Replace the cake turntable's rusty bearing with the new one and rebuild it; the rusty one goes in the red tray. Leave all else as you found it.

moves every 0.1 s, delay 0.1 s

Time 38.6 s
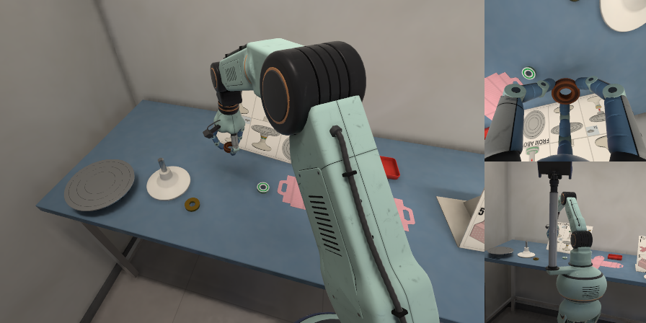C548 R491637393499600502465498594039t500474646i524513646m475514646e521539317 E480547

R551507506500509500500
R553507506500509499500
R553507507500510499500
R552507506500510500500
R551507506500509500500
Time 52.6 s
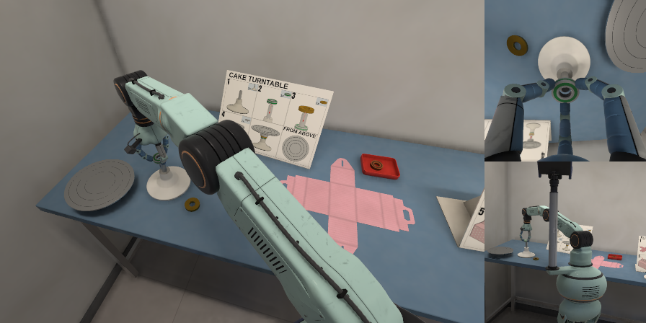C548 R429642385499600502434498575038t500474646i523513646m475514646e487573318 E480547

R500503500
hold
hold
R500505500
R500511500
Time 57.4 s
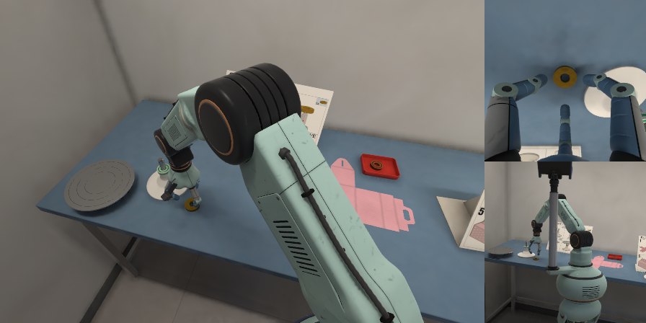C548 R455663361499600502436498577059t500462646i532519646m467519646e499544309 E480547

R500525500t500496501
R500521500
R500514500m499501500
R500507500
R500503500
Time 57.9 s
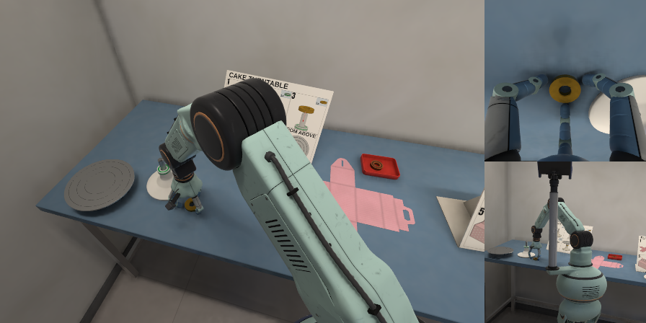C548 R455674361499600501436498577063t500461647i534519647m466519647e497551313 E480547

hold
hold
Rt500505500i495497500m505497500
Rt500502500i496498499m504498499
R500503500t500510498i487493497m512493497
Rt500517496i480488493m519489493
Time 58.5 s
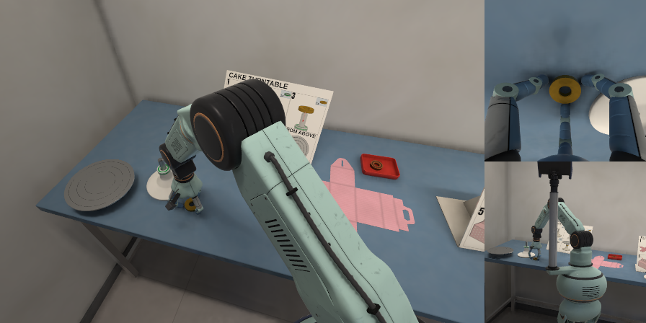C548 R455675361499600501436499577058t500462646i531518647m469518646e496551313 E480547

Rt500518495i480488492m520488492
Ri483491493
Rm517491493
hold
Ri484491493
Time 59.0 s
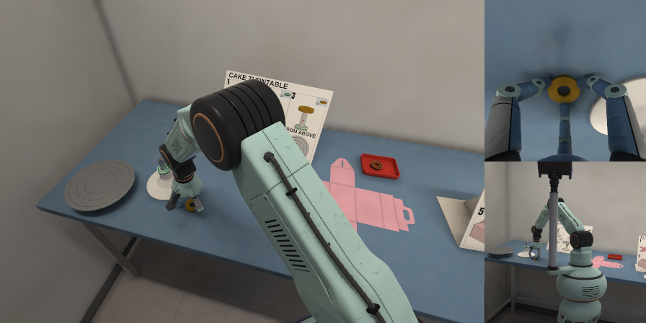C548 R455675361500600501436499577045t500467645i525514645m474514645e496551313 E480547

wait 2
R499497500
R499491501
R498480502
R497471504
R492465508
R487461512
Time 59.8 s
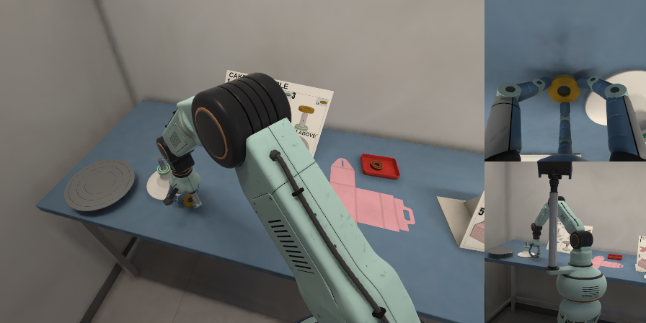C548 R454667362499600501436498577045t500468645i525515645m474515645e498548311 E480547

R483460515
R480459518
R479460520500499500500
R479464520
R478472521
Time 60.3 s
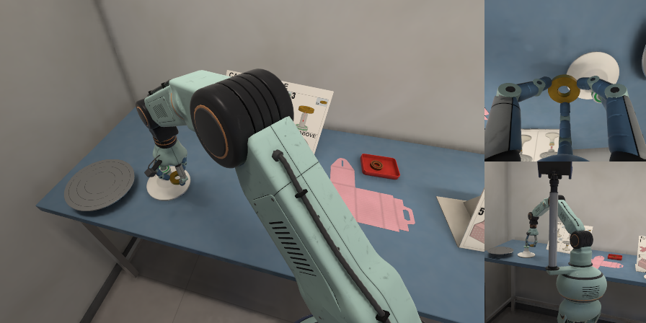C548 R445645371499600502435498576045t500468645i525515645m474515645e498547310 E480547

R477481522
R477491522500499501500
R479498520
R484503515
R489505510
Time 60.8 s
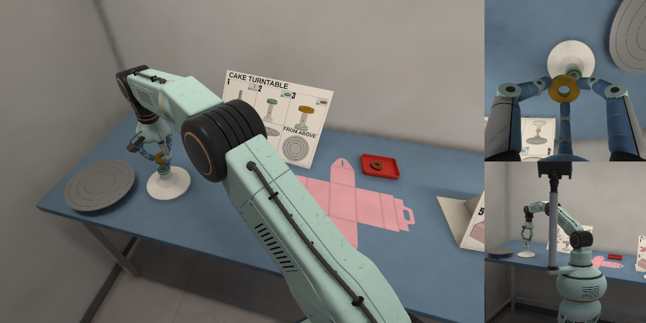C548 R433637382499600501434499575045t500468645i525515645m474515645e490563316 E480547

R493505506
R497505503
R499503501
hold
hold
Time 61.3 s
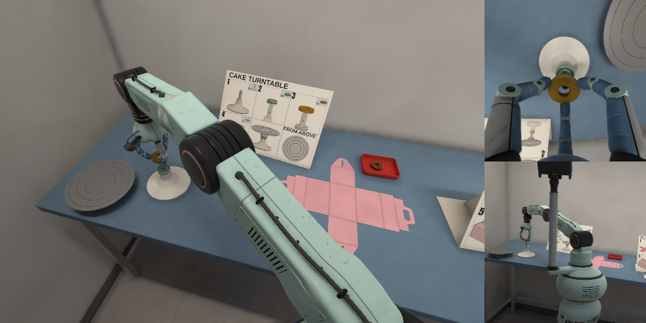C548 R429640385499600501434498575045t500468645i525515645m474515645e488573318 E480547

hold
hold
R500500501
R499501501
R499503501
R499504500
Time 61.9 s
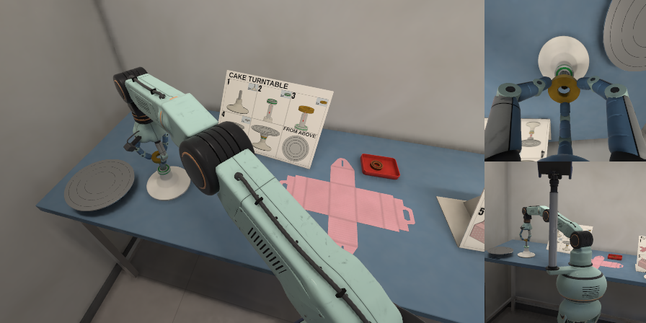C548 R429640385498600501434498575045t500468645i525515645m474515645e487574319 E480547

R500504500
R500504500i484490493m518492493
R500503500
R500504500
R500503500
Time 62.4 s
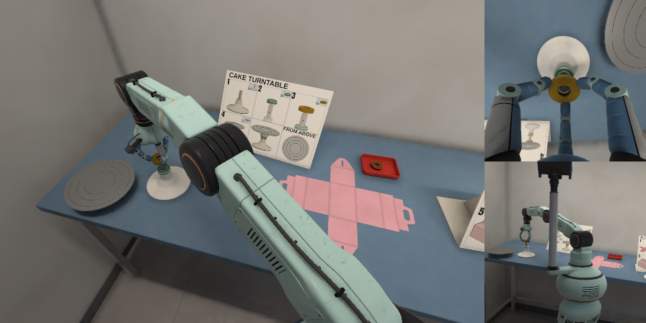C548 R429642385498600501434498575045t500468645i526514645m474515645e487575319 E480547

hold
hold
hold
R500503500
R500508500
R500514500
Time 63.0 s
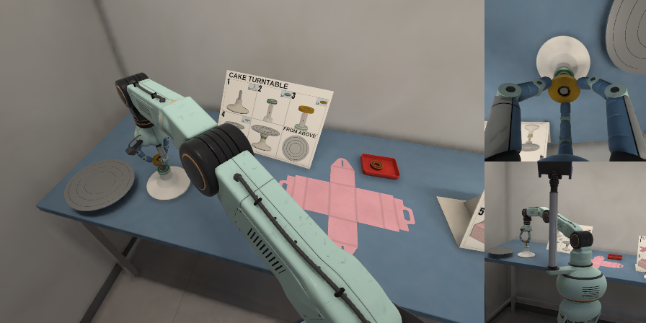C548 R429644385498600501434498575045t500468645i526514645m474515645e487575319 E480547

R500517500
R500517500
R500513500
R500508500
R500504500t500510497i487493495m513493495
